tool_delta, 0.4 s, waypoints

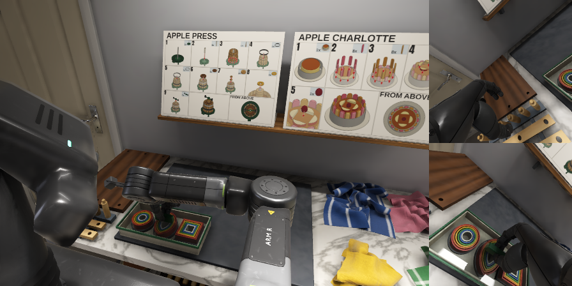R -165 567 584, 2 100 -1, 27 1 96, 8, tips 16 35 124, 23 58 125, 9 57 125, -11 43 56, -22 42 51. L -433 499 667, 0 100 0, -32 0 -95, 63, tips 15 -7 124, 24 -86 125, 6 -86 125, -10 -40 66, -21 -39 60. Base. Camera 1505, -1 48 88, 100 2 0

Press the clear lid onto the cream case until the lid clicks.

R500500504496500500492t502528488i498487495m496486493r500500500l500500500 L500500500500500500501t500500500i500500500m500500500r500500499l500500500 B500500500
